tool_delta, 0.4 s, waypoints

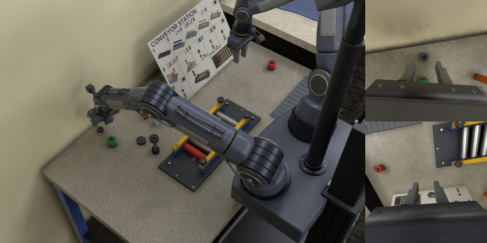R 179 1230 1327, 0 100 1, -69 0 -73, 34. L -354 1370 1137, -25 92 30, 80 3 59, 44. Base. Camera 1447, -3 77 64, 100 3 0

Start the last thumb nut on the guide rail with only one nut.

R500500500500500500500 L510494526503505486500
